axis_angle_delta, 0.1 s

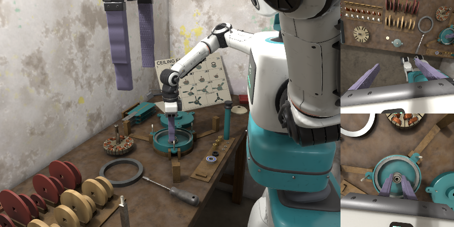R 424 -301 50, 0 0 -100, 24 -97 0, 31. L 362 251 493, 0 0 -100, 0 -100 0, 128. Base. Camera 204 715 626, 19 -89 -41, -98 -20 -3

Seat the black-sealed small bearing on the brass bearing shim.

right position: 0.0 0.0 -0.3; gripper: 2.0
left position: 0.0 0.0 0.0
base: 0.0 0.0 0.0
